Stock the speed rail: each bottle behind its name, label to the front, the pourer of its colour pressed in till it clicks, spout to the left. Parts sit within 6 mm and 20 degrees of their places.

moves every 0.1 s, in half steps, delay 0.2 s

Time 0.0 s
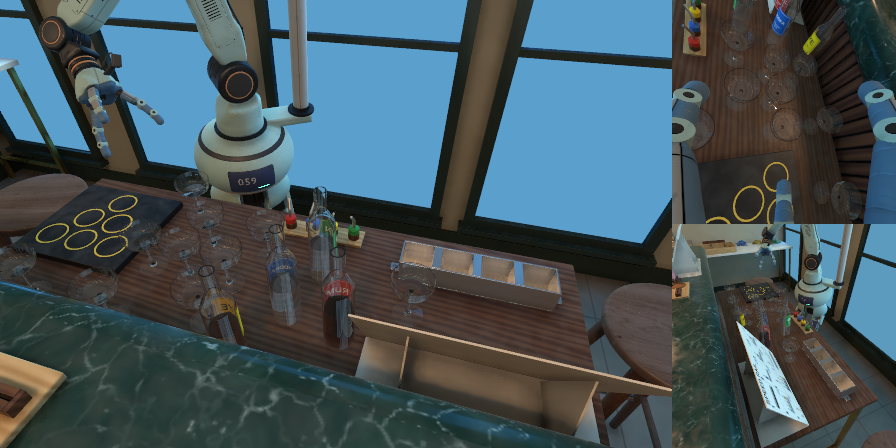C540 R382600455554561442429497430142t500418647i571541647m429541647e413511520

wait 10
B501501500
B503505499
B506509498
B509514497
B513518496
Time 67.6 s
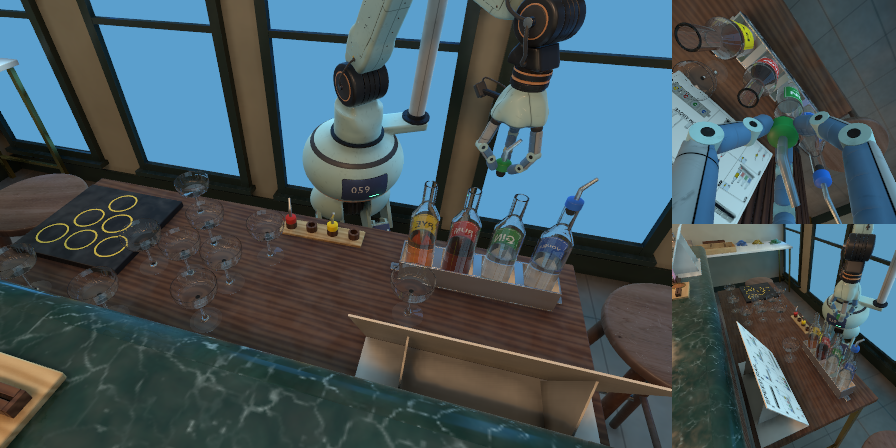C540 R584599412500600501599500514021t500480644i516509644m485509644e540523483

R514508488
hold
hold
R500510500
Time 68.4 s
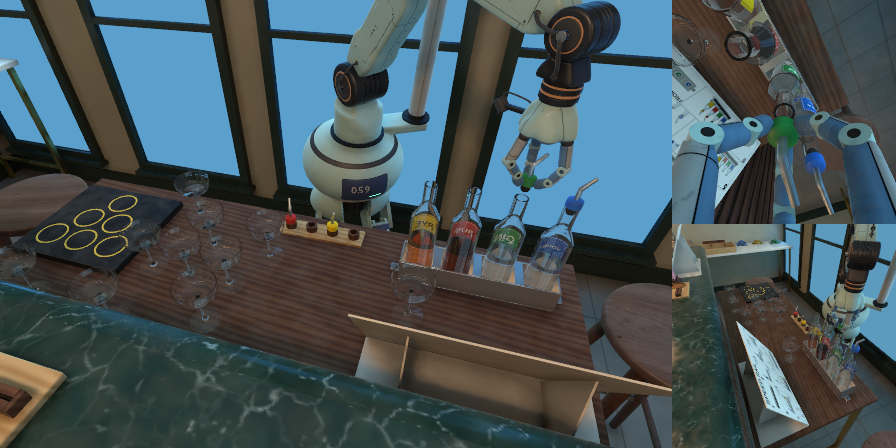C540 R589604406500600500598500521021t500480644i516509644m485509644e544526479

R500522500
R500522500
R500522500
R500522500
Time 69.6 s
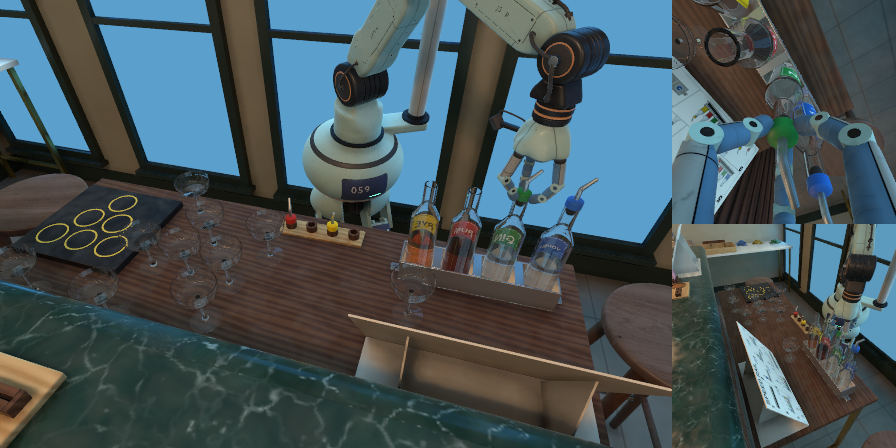C540 R589611406500600500598500520021t500480644i516509644m485509644e544527478

hold
R500496500t500513494i483490490m517490490
Rt500499500i499500500m501500500
Rt500498500i502501500m498501500
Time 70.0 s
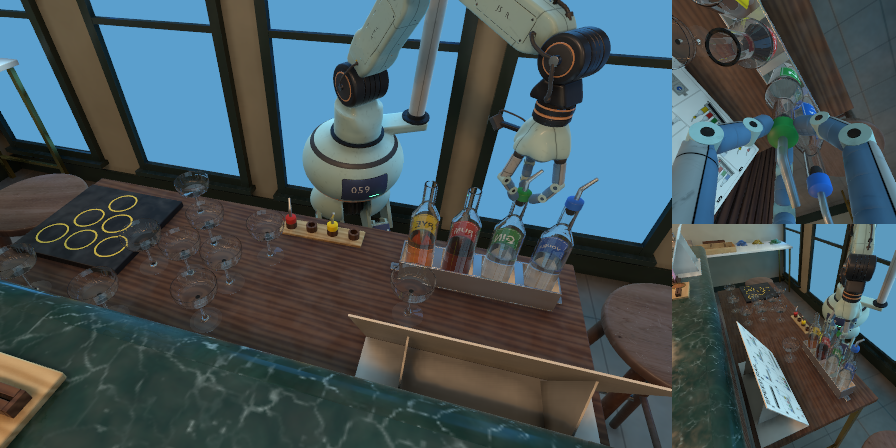C540 R589611406500600500598500520021t500480644i516509644m485509644e544527478

Rt500496500i503502500m497502500
R500498500t500497500i503502500m497502500
Rt500497500
Ri504502501m496502501
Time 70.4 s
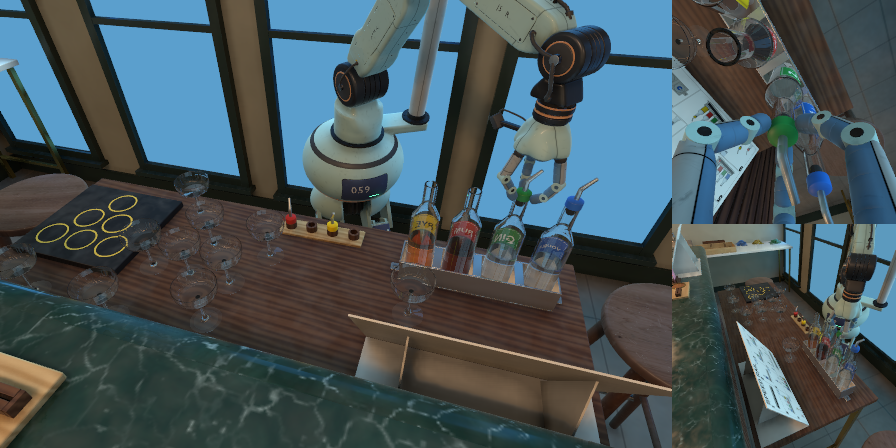C540 R589610406500600500598500520028t500476645i519511645m482511645e544527478

R500498500t500494501i507504501m492504501
R500480500t500494501i507504501
R500458500t500494502i506503501m494503501
R500436502i503502501
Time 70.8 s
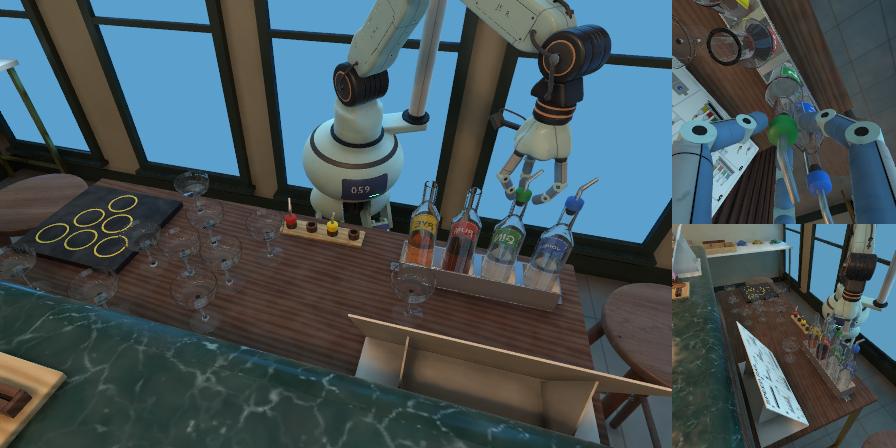C540 R589609406500600500598500520039t500472645i524514646m476514646e544527478

R494424503502502500500
R471434508502510500500i501501500m499501500
R444454515500520500500
R416478528500528500500
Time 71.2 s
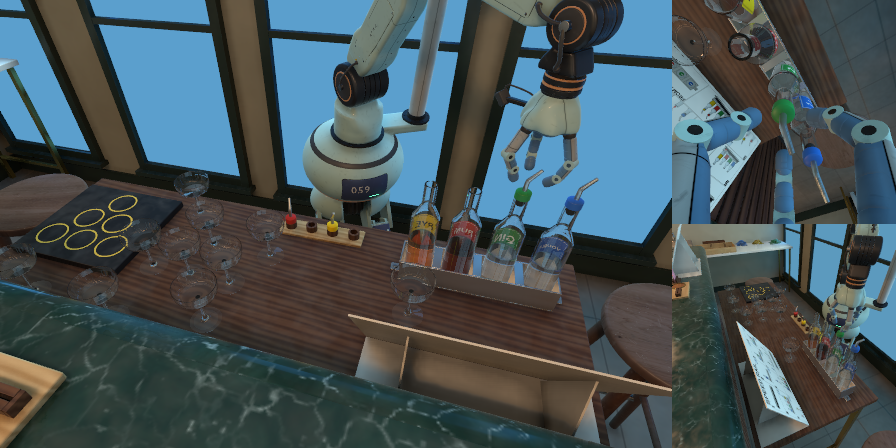C540 R588595407500600500598500519048t500467647i528516647m472516646e541524481

R394496539500536500500
R388514544500544500500
R389528546500548500500
R395536545502550500500
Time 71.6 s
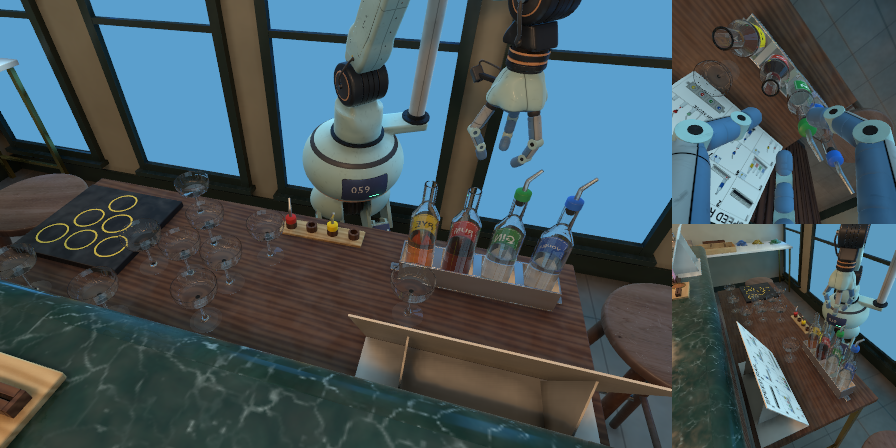C540 R568592414501600500600499495049t500467647i528517646m472516646e530515493

R395544547502554502500
R399548548502558502500
R401552548500560502500
R401554546500560502500
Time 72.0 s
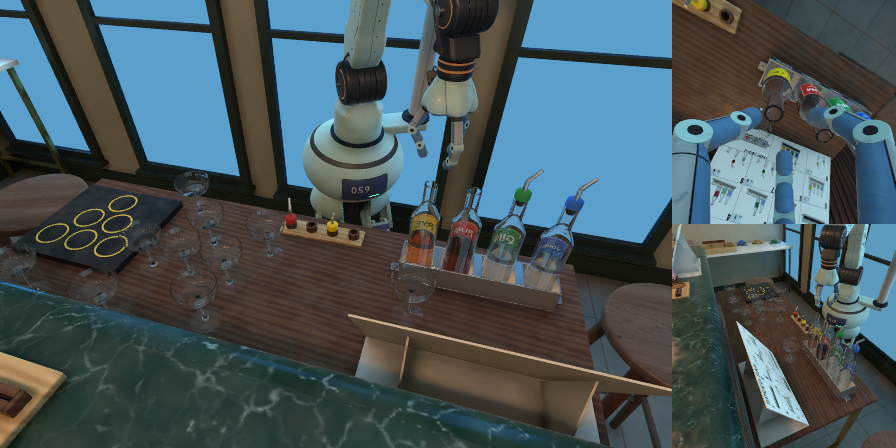C540 R545600424501600500590499456049t500467647i528517646m472517646e522511506

R401554546502560502500
R403556546502560502500
R403558548500562502500
R403558546500558502500
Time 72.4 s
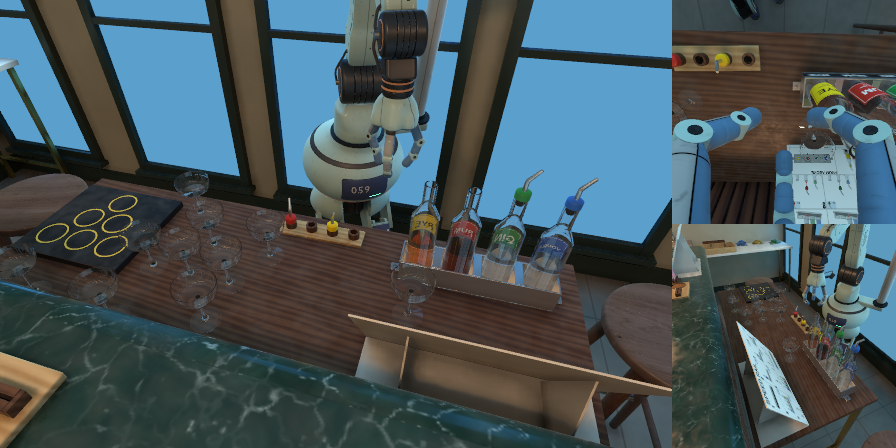C540 R523612435501600500561500420049t500467647i528517646m472517646e520509512

R404558544500556502500
R402560544502554502500
R402558542502552502500
R400558542500548502500
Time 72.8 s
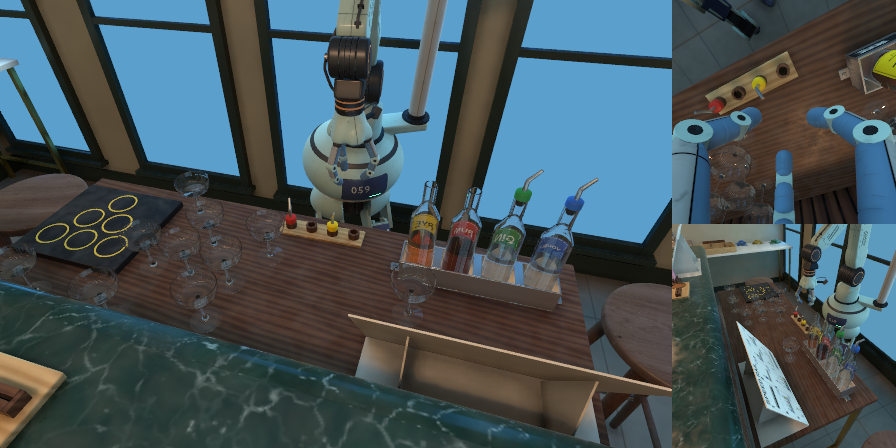C540 R502625445501600500520500402049t500467647i528517646m472517646e519509511

R402558542500542502500
R406554539502536502500
R415548532502530502500
R439540522500518502500
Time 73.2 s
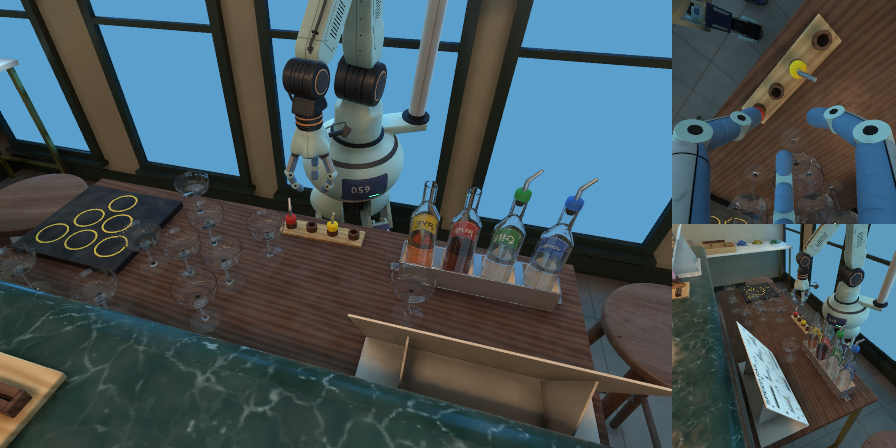C540 R481638455501600500485500401049t500467647i528517646m472517646e512511502

R462530513500510502500
R483516506
hold
hold
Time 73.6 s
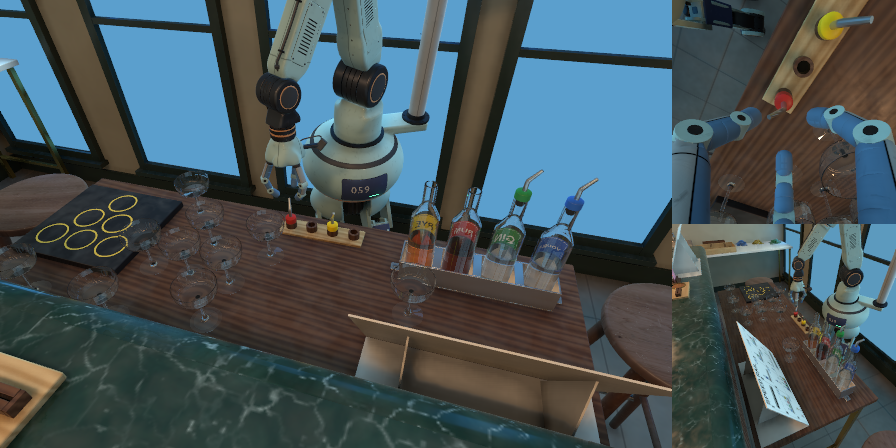C540 R469646460501600500472500404049t500467647i528517646m472517646e506514497

hold
hold
hold
R500500498
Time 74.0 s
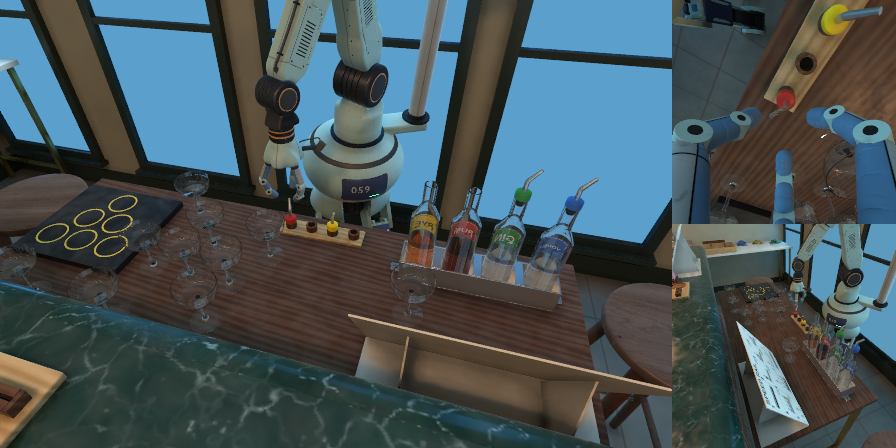C540 R469646460500600500472500404049t500467647i528517646m472517646e506514497

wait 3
R502514498500502502500
R504532499500504502500t500504500i496498500m504498500
R502548498500506500500t500508498i492495498m508495498
R500556498500506500500t500503500i497498500m503498500
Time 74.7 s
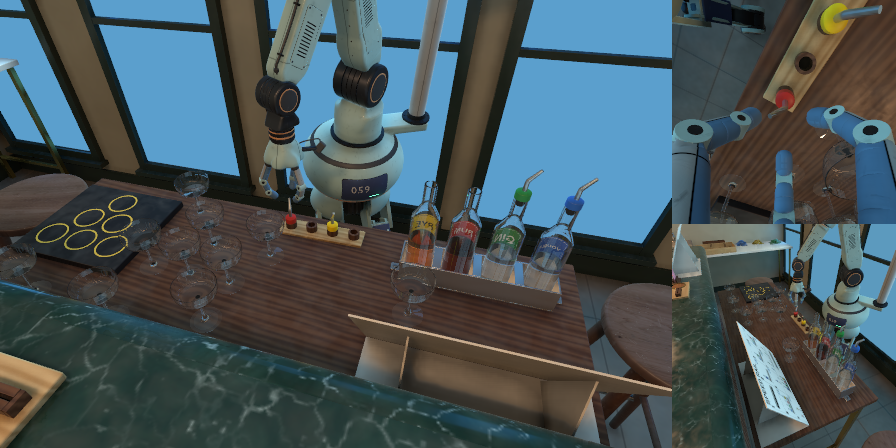C540 R470648459500600500471500404049t500467647i528517646m472517646e504515495

R500560500t500508497i491495497m509494497
R500558500t500498501i501501501m498501501
R500548500t500498501i502501501m498501501
R500534500
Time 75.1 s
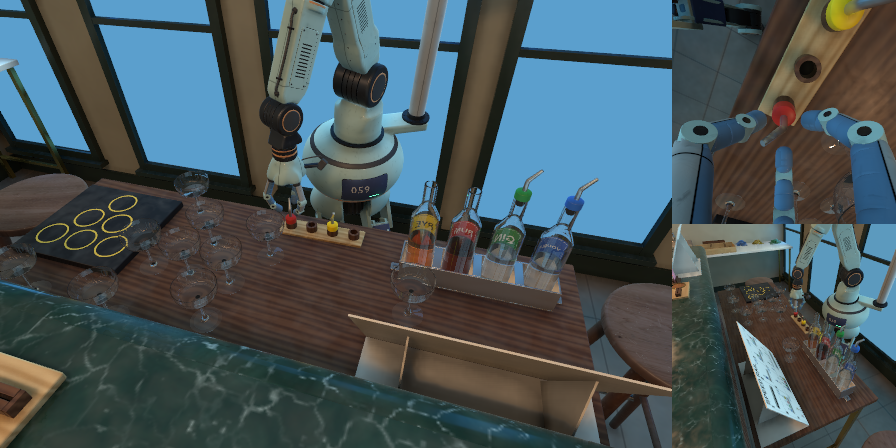C540 R470661459500600501468501405033t500475645i521512645m479512645e497521485

R500516500
R500504500
hold
Rt500506500i496498500m504498500
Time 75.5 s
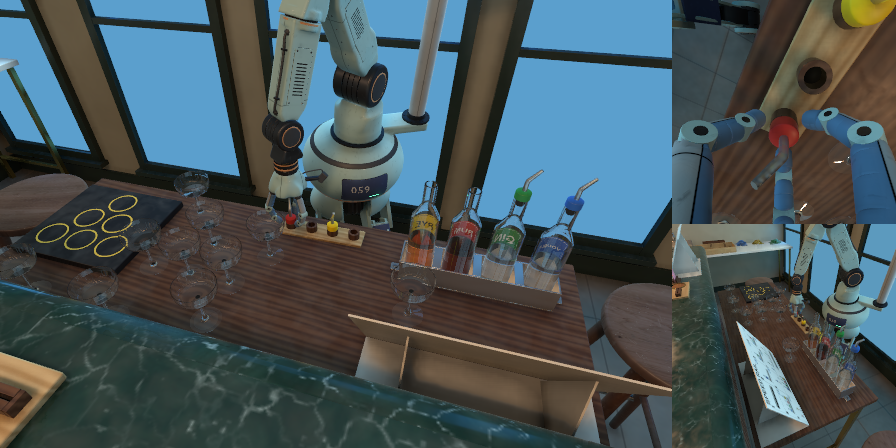C540 R470667459499600500468500405040t500472647i524514646m476514646e495524481

hold
Rt500506500i496498500m504498500
Rt500506500i496498500m504498500
Rt500506500i496498500m504498500
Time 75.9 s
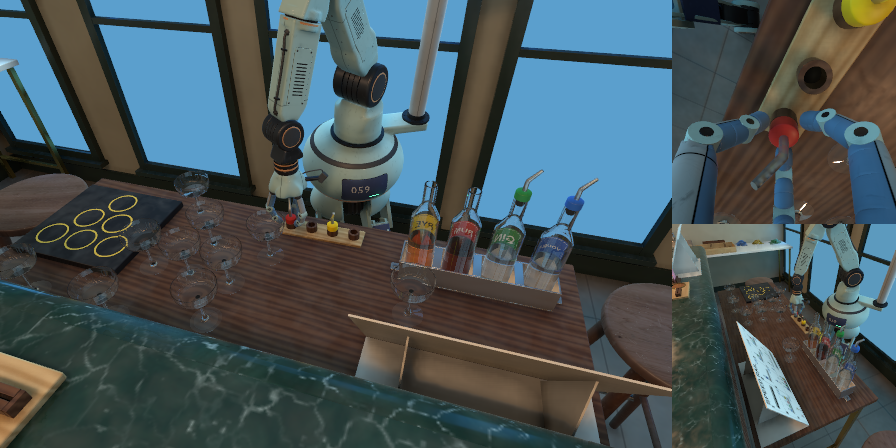C540 R470667459499600500468500405032t500477647i521512646m479512646e495523481

Rt500506500i496498500m504498500
Rt500501499i496497500m500499500
Rt500507497i494496497m507496497
Rt500518491i480488488m521487488
Rt500524487i474485482m528484481
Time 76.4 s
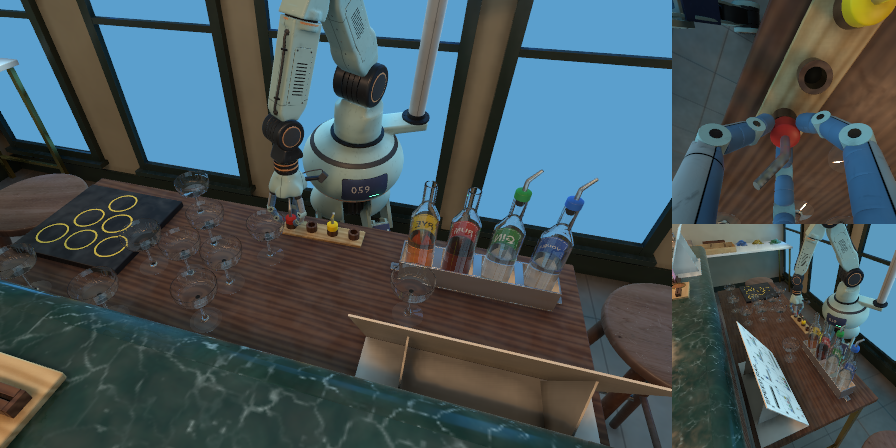C540 R470667459499600500468500405026t500481647i518511647m481511647e495523481

Ri475485483m527484482
Rt500521488i476486484
Rm526484483
hold
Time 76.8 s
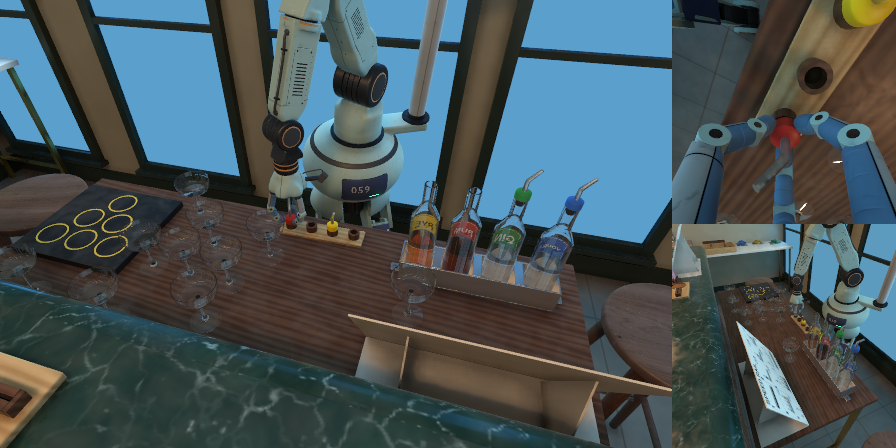C540 R470667459499600500468500405022t500483646i517510646m482511646e495523481

hold
R500480500
R504458499498502498500
R519436492498512498500
R538420485500522500500
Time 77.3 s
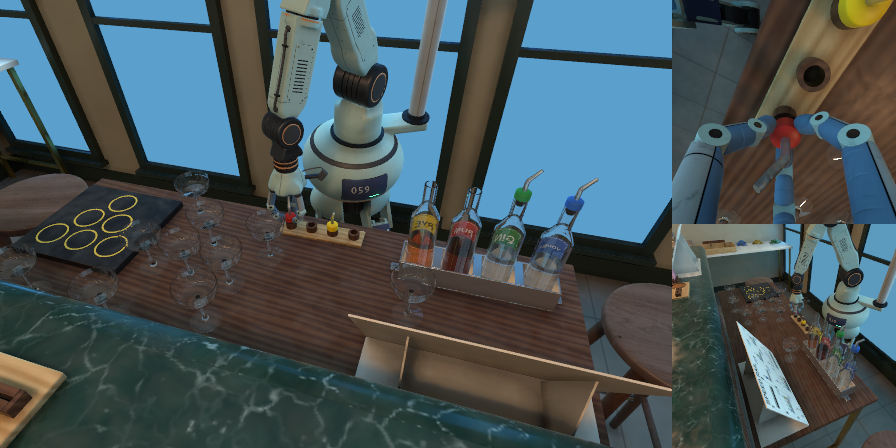C540 R470662459500600500468500405022t500483646i516510646m482511646e497521485

R558410475500532500500t500522488i474485483m528483481
R568408470500542500500t500525485i471483479m531481477
R573410467500550498500t500527483i468481475m534480474
R577412463500554498500t500528482i467481474m535479472
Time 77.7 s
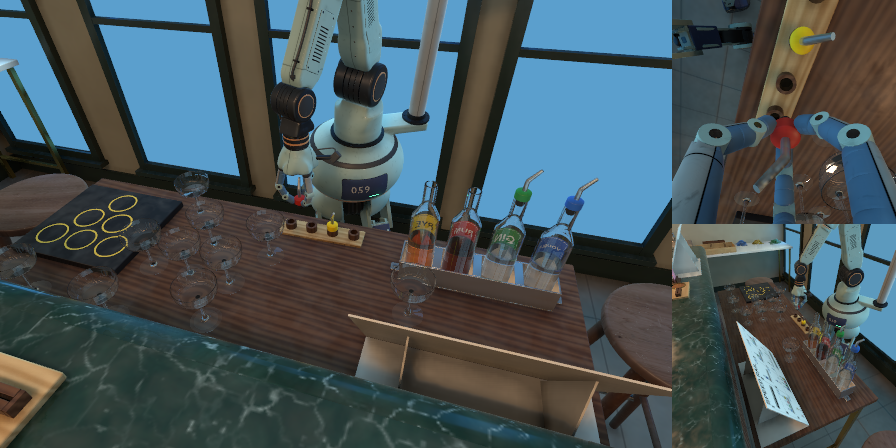C540 R481643454499600499446499416022t500483646i516510646m482511646e511512500

R582416460500558498500
R584420460500560498500
R588424457499564496500
R588428457499564496500
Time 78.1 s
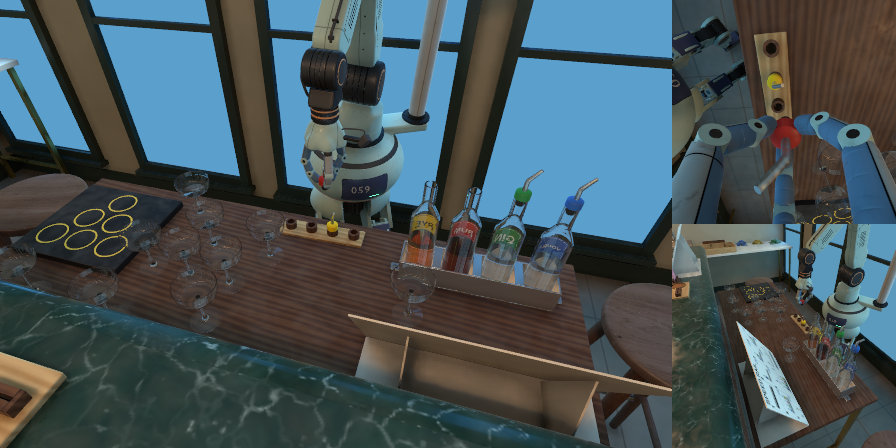C540 R499625446499600500416499446021t500484646i516510645m483511646e519509512

R594432456501566496500
R597438454500566498500
R599444450498564498500
R601450450499562496500
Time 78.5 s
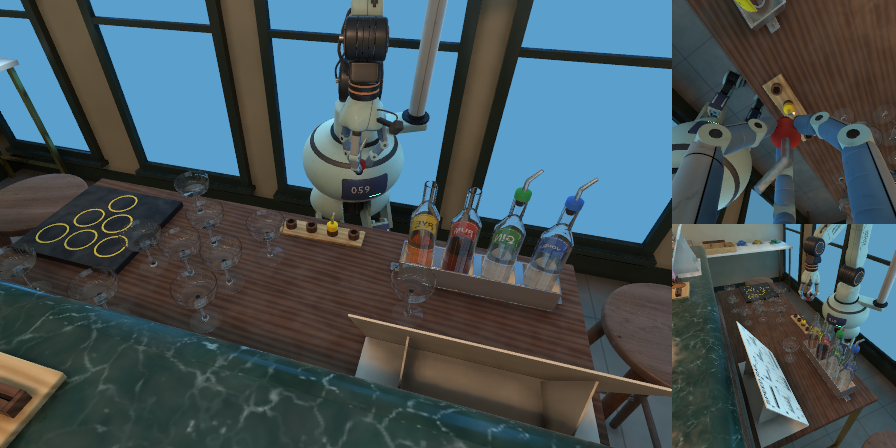C540 R519609436499600500400499493021t500484646i516510645m483511646e520509515

R605458451499560496500
R607466449501558496500
R610474447501554496500
R610484447498548498500
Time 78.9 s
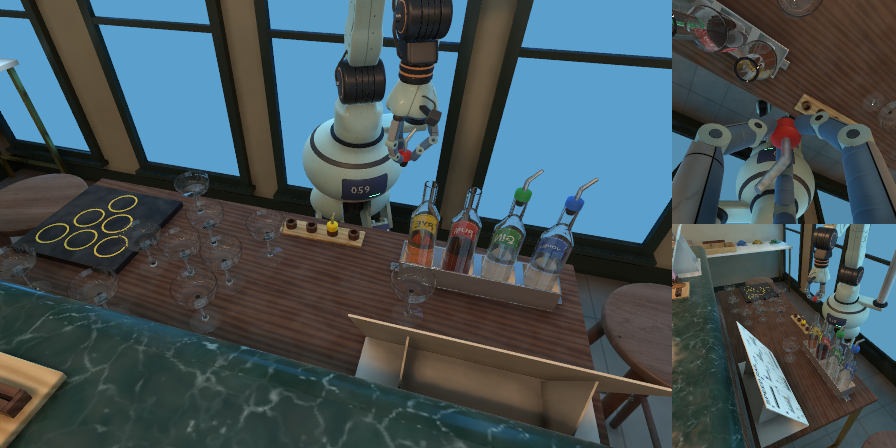C540 R541600426499600500407500537021t500484646i516510645m483511646e522510506

R603496455498538498500
R590506461500530498500
R564514472500520498500
R538520483498510498500
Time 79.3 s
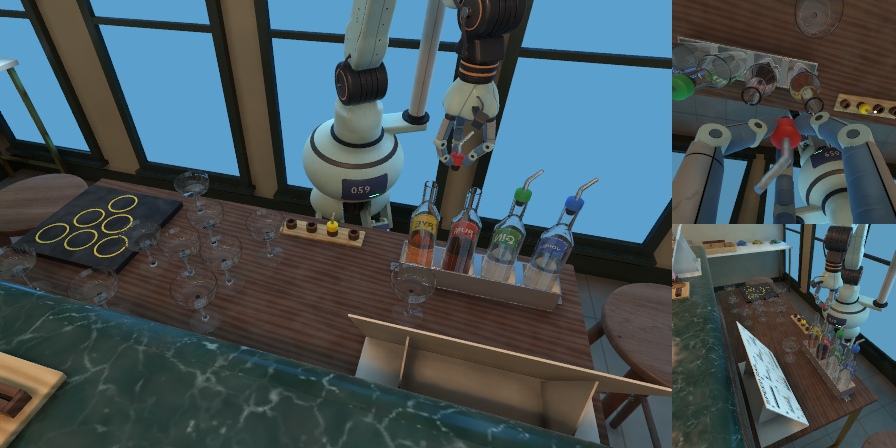C540 R563598416499600500423499564021t500484646i516510645m483511646e529515493

R515514494498504498500
hold
R500500500
hold
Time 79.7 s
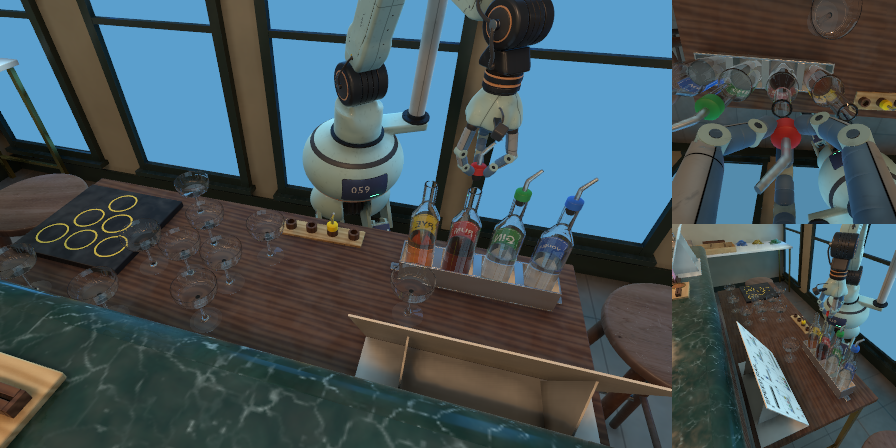C540 R568600413500600500426500568021t500484646i516510645m483511646e532517490

R500502498
R501506494500506500500
R503510490500512500500
R503514490500516500500
R501516494500516500500
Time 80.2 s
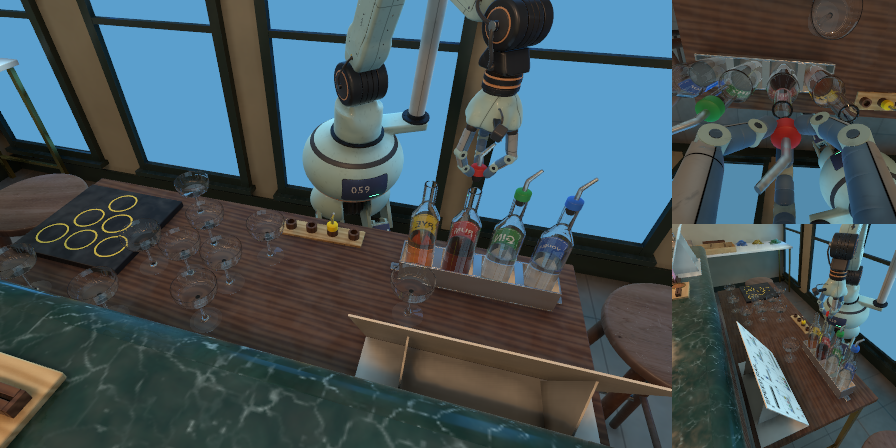C540 R568601413500600500428500570021t500484646i516510645m483511646e532518489

R500518498500512500500
R500522498500508500500t500527484i466481474m535478471
R500524500
R500524500
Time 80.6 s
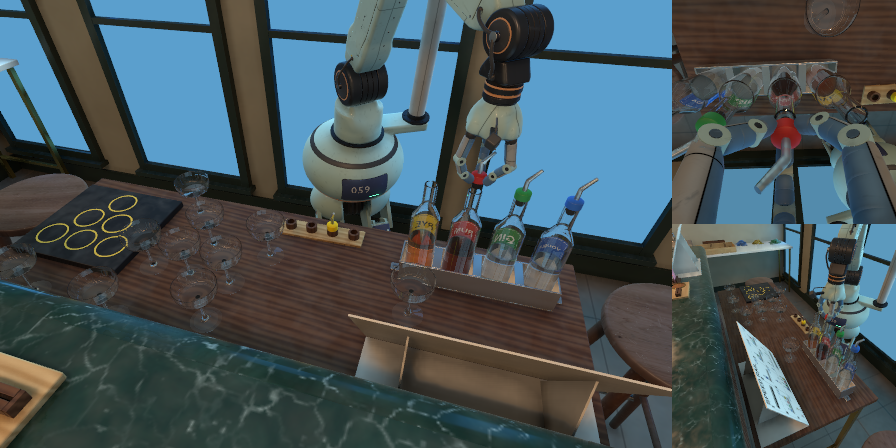C540 R568605411500600500436500577021t500484646i516510645m483511646e533519487

R500524500
R500522500
R500514500
R500508500
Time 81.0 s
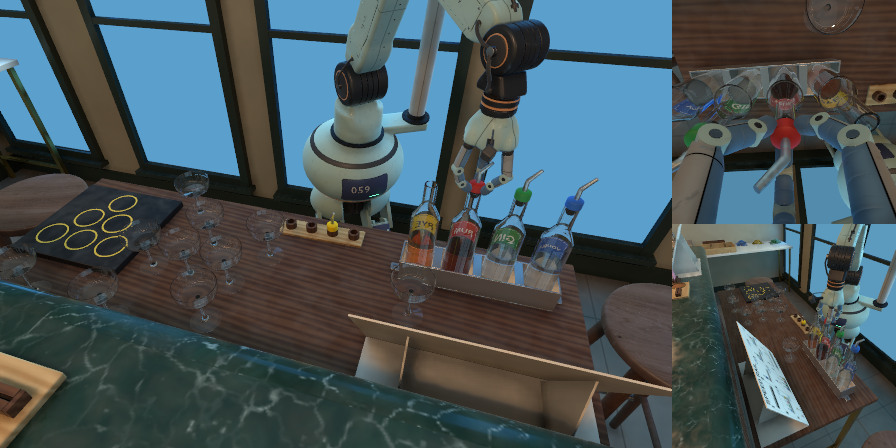C540 R568610411500600500437500577021t500484646i516510645m482510646e534519486

R500502498
R500496498
R500492498
R500490500
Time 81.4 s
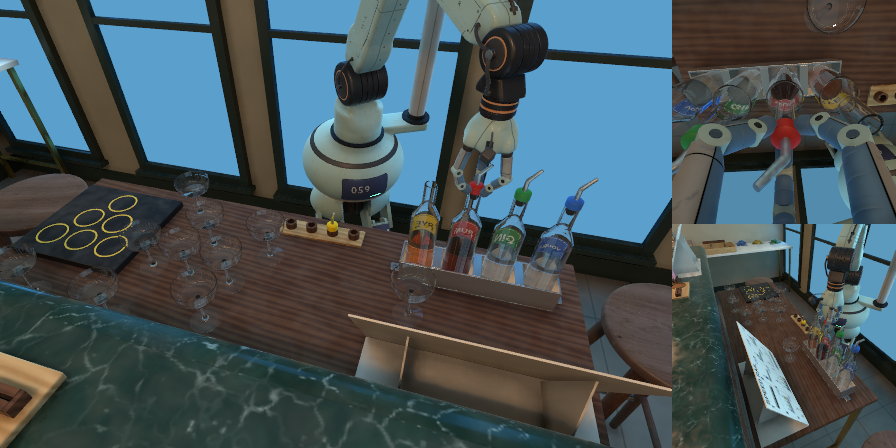C540 R569610411500600500437500577021t500483646i516510645m482510646e534519486

hold
hold
hold
Rt499522488i474485482m528483481
